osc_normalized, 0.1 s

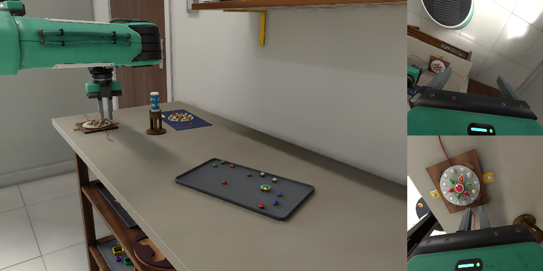R 579 95 850, 0 0 -100, 93 -36 0, 17. L 427 391 1112, 0 0 -100, 0 100 0, 110. Base. Camera -57 -948 1174, 70 64 -32, 67 -74 0

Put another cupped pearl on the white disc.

[-0.010, -0.152, -0.003, 0.003, -0.010, -0.047, 0.68, 0.000, 0.000, 0.000, 0.000, 0.000, 0.000, -1.00, 0.000, 0.000, 0.000]
